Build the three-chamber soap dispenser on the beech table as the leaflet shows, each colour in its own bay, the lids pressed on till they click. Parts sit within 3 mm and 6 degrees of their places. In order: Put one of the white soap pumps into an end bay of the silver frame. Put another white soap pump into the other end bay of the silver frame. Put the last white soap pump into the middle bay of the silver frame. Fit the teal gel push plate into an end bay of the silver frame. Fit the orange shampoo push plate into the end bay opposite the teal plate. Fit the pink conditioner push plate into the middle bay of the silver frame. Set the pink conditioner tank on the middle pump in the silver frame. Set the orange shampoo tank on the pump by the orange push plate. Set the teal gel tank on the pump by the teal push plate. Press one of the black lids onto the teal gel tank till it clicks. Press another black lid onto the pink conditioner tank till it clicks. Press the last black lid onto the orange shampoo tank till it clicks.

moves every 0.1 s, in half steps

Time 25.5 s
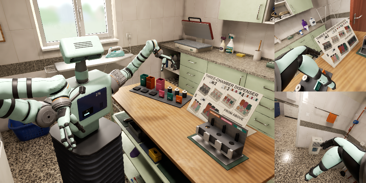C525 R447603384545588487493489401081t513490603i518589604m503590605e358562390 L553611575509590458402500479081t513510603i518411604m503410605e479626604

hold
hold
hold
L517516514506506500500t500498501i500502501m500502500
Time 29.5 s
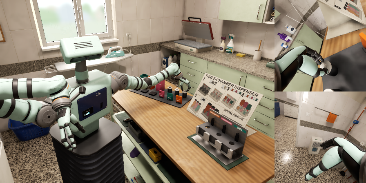C525 R447603384545588487493489401081t513490603i518589604m503590605e358562389 L594670613500600500405500530021t512477605i518443605m504443605e513639583

Lt500494500i500505500m500505500
Lt500495500i500505500m500505500
Lt500495500i500505500m500505500
Lt500500499i500505500m500505500
Lt500496498i500502499m500501499
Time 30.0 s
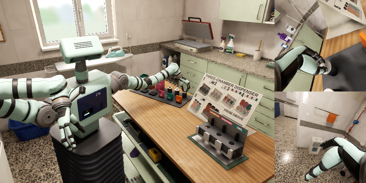C525 R447603384545588487493489401081t513490603i518589604m503590605e358562390 L594670613500600500405500530011t513473605i518449606m503449606e513639583

Lt501489497i499505498m500502499
Lt502482494i499508497m500503498
Lt502482494i499510497m500504498
Li499510496m500505498
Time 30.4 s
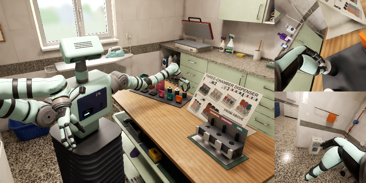C525 R447603384545588487493489401081t513490603i518589604m503590605e358562390 L594670613500600500405500530009t513470604i518449605m503449605e513639583

Lt501487495i499509496
Lt501489496i500507497m501504498
hold
L498482501
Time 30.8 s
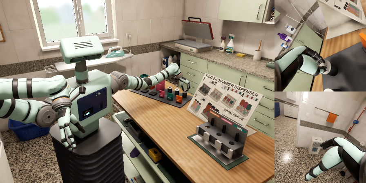C525 R447603384545588487493489401081t513490603i518589604m503590605e358562390 L594670613500600500405500530009t513471604i518450605m504449605e513639583

L498460501i499507498
L498444499
L498438499
L497428497
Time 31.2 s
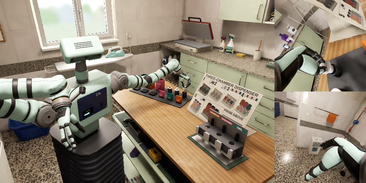C525 R447603384545588487493489401081t513490603i518589604m503590605e358562389 L594662613500600500405500530009t513470604i518449605m504449605e514635585

L498412492
L497416470
L498434432500504500500t501488496i500508497
L500454404500506500500t501486495i499509496m500505498
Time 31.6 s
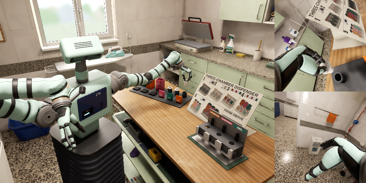C525 R447603384545588487493489401081t513490603i518589604m503590605e358562390 L594643606500600501405500531009t513470604i518449605m504449605e514631586

L500468391498506501500t501485495i499510496e500528487
L500474385498508501500t502484495m500506498e506522486
L500476385498508501500
L499476385496508501500
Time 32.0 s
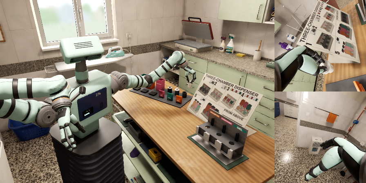C525 R447603384545588487493489401081t513490603i518589604m503590605e358562390 L594638584500600502406500535008t512470604i518450605m503449605e515635584

L498474384496508501500
L500474383498508501500
L500476385498508499500e524488482
L499474385498508499500e529486479
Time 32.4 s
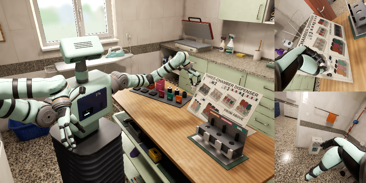C525 R447603384545588487493489401081t513490603i518589604m503590605e358562390 L595633556500600501408499540008t513470605i518450605m503449605e519632581

L499474385498508501500e533476477
L500474385496508501500
L500472385496506499500
L499474385498506499500e537470464
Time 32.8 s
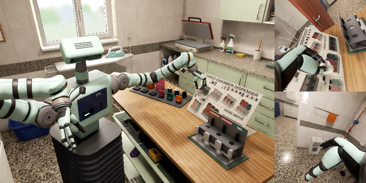C525 R447603384545588487493489401081t513490603i518589604m503590605e358562390 L596628531499600501410499545008t513470605i518450605m503449605e526625576

L499474385498508499500e540472454
L500474385498508499500e545472442
L500474385498508499500e543484435
L499478385498508499500e542494425
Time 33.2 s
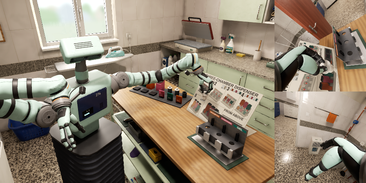C525 R447603384545588487493489401081t513490603i518589604m503590605e358562390 L596623506500600502413499549008t513470605i518450605m503449605e536619563

L499488385498508499500
L500516398498506499500
L499554421498504499500
L497586451498504499500
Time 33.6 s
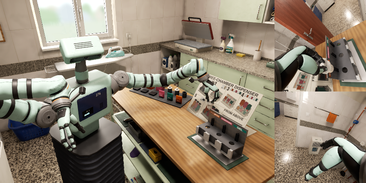C525 R447603383545588487493489401081t513490603i518589604m503590605e358562390 L596628484500600501415499553008t513470605i518450605m503449605e542622549

L498604480
L499600496
L498578501e480554504
L496550501
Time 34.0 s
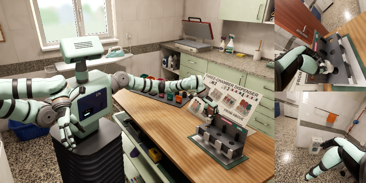C525 R447603384545588487493489401081t513490603i518589604m503590605e358562390 L596649481500600501416500554008t513470605i518450605m503449605e538634549

L498520499
hold
Lt501484494i500510497m500506497
hold
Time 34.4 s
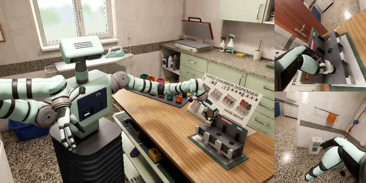C525 R447603383545588487493489401081t513490603i518589604m503590605e358562390 L596652481500600501416500554008t513470605i518450605m503449605e537636549

L496498501
L496504501504500499500
L496508501
L496510501502500499500
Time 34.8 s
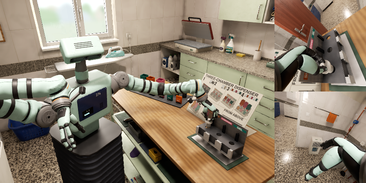C525 R447603384545588487493489401081t513490603i518589604m503590605e358562390 L596654481501600502416499554008t513470605i519450605m503449605e537637549

L496514501
L498514501
L498510501
Lt500490496i499506498m501504498
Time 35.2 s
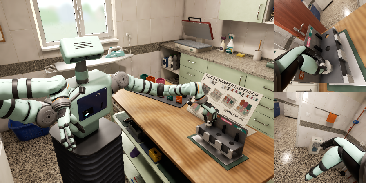C525 R447603384545588487493489401081t513490603i518589604m503590605e358562390 L596657481501600503416499554008t513470604i519450605m503449605e536638550

hold
hold
hold
L498516501
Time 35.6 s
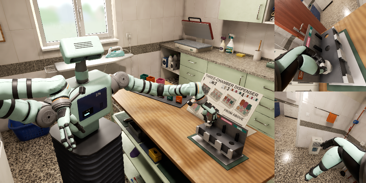C525 R447603384545588487493489401081t513490603i518589604m503590605e358562390 L596657481501600503416499554009t512471604i518450605m503449605e536638550

L498532501
L499522502
hold
hold
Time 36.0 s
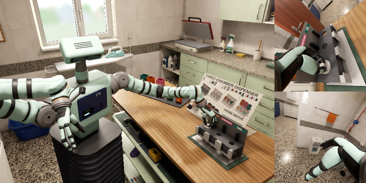C525 R447603384545588487493489401081t513490603i518589604m503590605e358562390 L596662481501600503416499554009t512471604i518450605m503449605e535641550

hold
Lt501494498i499503499m500502499
Lt500501500i500501500m500501500
Li500499500m500499500
Lt500501500i500498500m500498500
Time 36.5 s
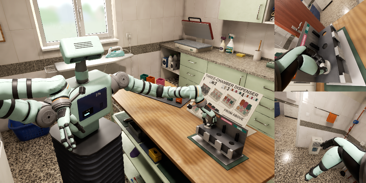C525 R447603384545588487493489401081t513490603i518589604m503590605e358562390 L596662481501600503416499554011t512472604i518449605m503448605e535641550

Lt500502500i500498500m500497500
Lt500503500i500497500m500497500
Lt500506500i500495500m500495500
Lm500497500
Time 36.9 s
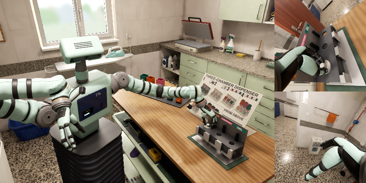C525 R447603384545588487493489401081t513490603i518589604m503590605e358562390 L596662481501600503416499554018t512475604i518446605m503444605e535641550

Lt501503500
hold
Lt501501500i499499500
hold
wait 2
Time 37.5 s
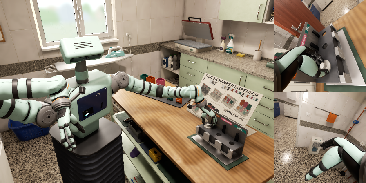C525 R447603384545588487493489401081t513490603i518589604m503590605e358562390 L596662481501600503416499554024t513479604i517442605m503443605e535641550

L498462501t500503500i500497500m500497500
L498422501
L497398503
L495390510
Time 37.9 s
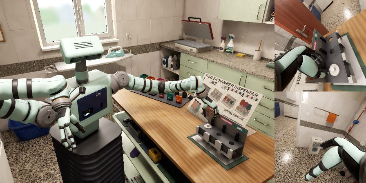C525 R447603384545588487493489401081t513490603i518589604m503590605e358562390 L596645482501600503416499554029t513482604i518439605m503440605e538633549

L492398536500498500500m500499500e511448515
L491420567500496500500
L489460593500496500500
L486498611498494501500e461494583
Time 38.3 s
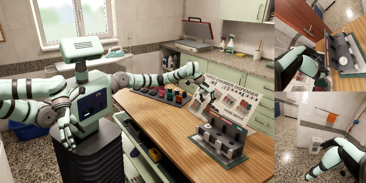C525 R447603383545588487493489401081t513490603i518589604m503590605e358562389 L594632498501600502414500551030t513482604i518439605m503439605e537624559

L486516617498494501500e450512582
L486520617501494502500e447520573
L487522615502494501500e445528561
L486524613502494501500e445534552
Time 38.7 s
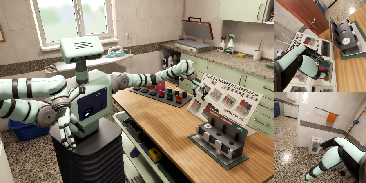C525 R447603384545588487493489401081t513490603i518589604m503590605e358562389 L592637523501600501412500547030t513482604i518439605m503439605e526629575

L485524615502492501500e444536544
L486524617501492502500e448538535
L486522617500494500500
L486524617502494499500
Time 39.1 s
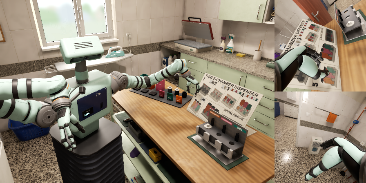C525 R447603384545588487493489401081t513490603i518589604m503590605e358562389 L589643549501600500410501543030t513482604i518439605m503439605e514637584

L486522617502492501500
L485522615502492501500
L483524616502492501500e466520512
L484524618502492499500e473518508
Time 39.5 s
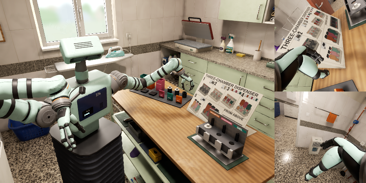C525 R447603384545588487493489401081t513490603i518589604m503590605e358562389 L586647571500600500408500539030t513482604i518439605m503439605e505642587

L486522617502494499500e479512506
L486522617502494501500
L484524618502492501500
L484522618502492499500
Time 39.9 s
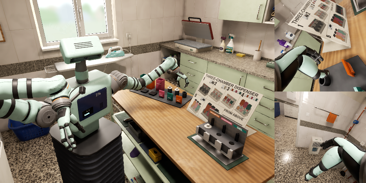C525 R447603384545588487493489401081t513490603i518589604m503590605e358562389 L584652596500600500406500535030t513482604i518439605m503439605e502643589

L483522616502492499500
L484522612502492501500
L487518594502494501500
L490512570502496499500
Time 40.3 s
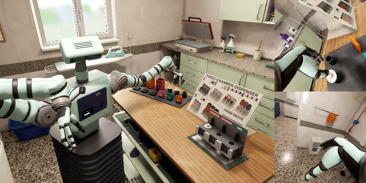C525 R447603384545588487493489401081t513490603i518589604m503590605e358562389 L581658621500600499405500531030t513482604i518439605m503439605e504637591

L493506538
hold
hold
L496498501
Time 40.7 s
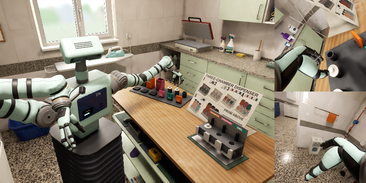C525 R447603384545588487493489401081t513490603i518589604m503590605e358562389 L581658624500600499405500530030t513482604i518439605m503439605e504634592

L496502501
L498520501
L498540501
L498546499502498499500
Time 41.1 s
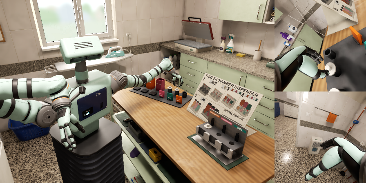C525 R447603384545588487493489401081t513490603i518589604m503590605e358562390 L580665625500600500405500530030t513482604i518439605m503439605e504636591

L498542499
L498522499
hold
hold
hold
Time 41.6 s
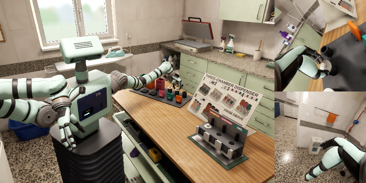C525 R447603384545588487493489401081t513490603i518589604m503590605e358562389 L580670625500600500404500529030t513482604i518439605m503439605e503640590

Lt500497500i500503500m500502500
Lt500495500i500505500m500505500
Li500505500
Lt500496500i500505500m500505500
Lt500496500i500505500m500505500
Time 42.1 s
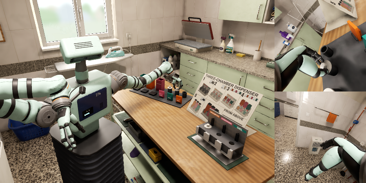C525 R447603384545588487493489401081t513490603i518589604m503590605e358562389 L580670625500600500404500529020t513477604i517445605m503444605e503640590

Li500505500m500505500
Lt500496500i500506500m500505500
Lt500496500i500506500m500505500
Lt500501500i500501500m500505500
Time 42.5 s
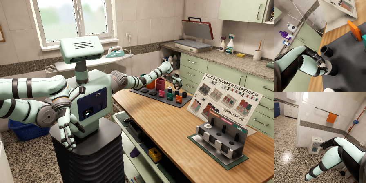C525 R447603384545588487493489401081t513490603i518589604m503590605e358562389 L580670625500600500404500529011t513474605i518450606m503450605e503640590

Lm500505500
Lt500495498i500505498m500501499
Lt501488497i500509497m500501498
Lt501486496i500510497m501502498
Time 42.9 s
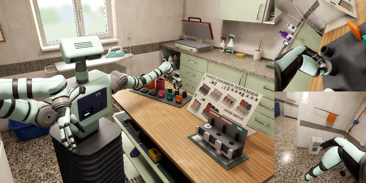C525 R447603384545588487493489401081t513490603i518589604m503590605e358562390 L580670625500600500404500529010t513474604i518451605m503452605e503640590

Li499509497
L498496499
Lm500504499
Li499510497
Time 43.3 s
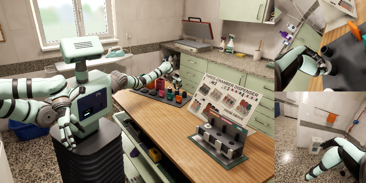C525 R447603384545588487493489401081t513490603i518589604m503590605e358562389 L580670624500600500404500529009t513473604i518451606m504452605e503640590

L498492499t502487496m500504498
L498470501
L498446501t502486496i499510496
L498436499
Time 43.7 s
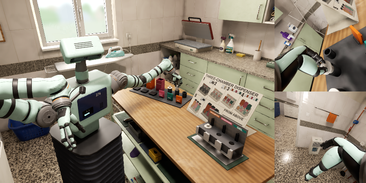C525 R447603384545588487493489401081t513490603i518589604m503590605e358562389 L580663625500600500404500529009t513473604i518452606m503452605e503637591

L497432497e510474505
L500418492t502485495i500511496
L504408478500502500500
L509428441
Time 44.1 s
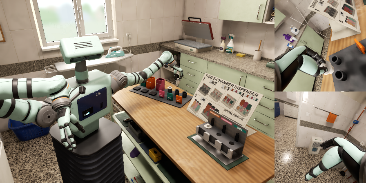C525 R447603384545588487493489401081t513490603i518589604m503590605e358562389 L581645621500600501405500530008t513473604i519452606m504452605e505630592

L515454405500504500500t502484494m500505498
L519472385500506500500i498512495
L522480380498506501500
L522482380496506501500
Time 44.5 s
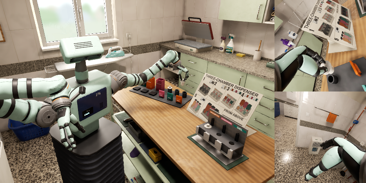C525 R447603384545588487493489401081t513490603i518589604m503590605e358562390 L585640599500600502405500533008t513472604i518452606m503452605e505634591

L520480381498506501500
L520480379498506499500e521498487
L520480379496506499500e530494482
L522480380498506499500e534486481
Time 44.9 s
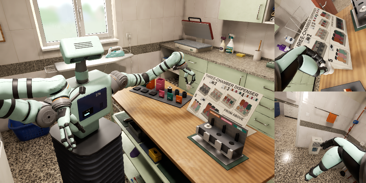C525 R447603384545588487493489401081t513490603i518589604m503590605e358562390 L591636570500600501407499537008t513473604i518452606m503452605e510632589

L522480380498506499500e537480478
L520480381498506499500
L520480381498506499500
L520480381498506499500
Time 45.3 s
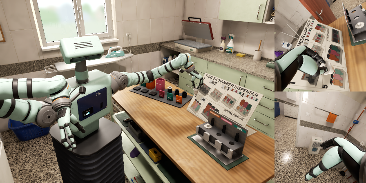C525 R447603384545588487493489401081t513490603i518589604m503590605e358562390 L596633544500600502409499541008t513472604i518452606m503452605e518626584

L521478383498506499500e548464460
L520478381498506499500e552466451
L520478381498506499500e553470442
L521478383e556484429
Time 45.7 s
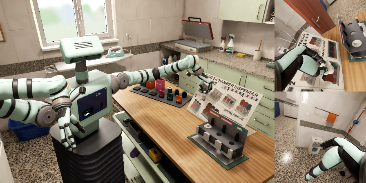C525 R447603384545588487493489401081t513490603i518589604m503590605e358562390 L601629518499600502410499544008t513472604i518452606m503452605e530617573

L520478381498506499500
L522478380
L522478380497506497500
L520480379497506497500
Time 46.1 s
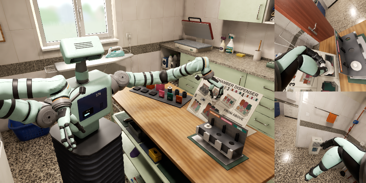C525 R447603384545588487493489401081t513490603i518589604m503590605e358562390 L607625492499600501412499547008t513472604i518452606m503452605e541616553

L520480379498506499500
L520478379498506499500
L520478379499506496500
L520484379499506496500
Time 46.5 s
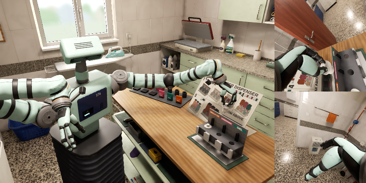C525 R447603384545588487493489401081t513490603i518589604m503590605e358562390 L612622465499600501414499551008t513472604i518452606m503452605e547612527

L519498383499506496500
L514534402
L511572426499502496500
L506598458
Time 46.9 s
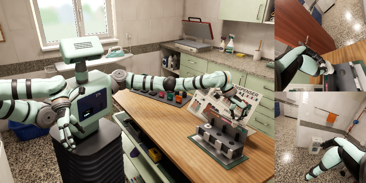C525 R447603383545588487493489401081t513490603i518589604m503590605e358562390 L615633446499600501415499553008t513472604i518452606m503452605e544610507

L502608487
L500596500
L497572503
L496538501
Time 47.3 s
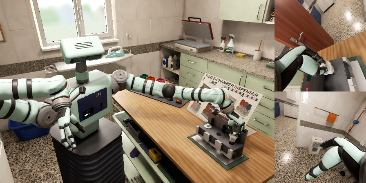C525 R447603384545588487493489401081t513490603i518589604m503590605e357563389 L616651445500600500415500553008t513472604i518452606m503452605e544621508

hold
hold
hold
hold
hold
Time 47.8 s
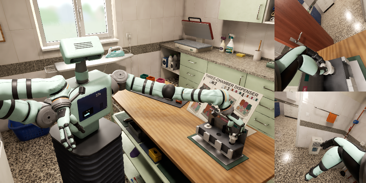C525 R447603383545588487493489401081t513490603i518589604m503590605e357563389 L615653445500600500415500553008t513472604i518452606m503452605e543622508

L499498504
hold
hold
L497496503
hold
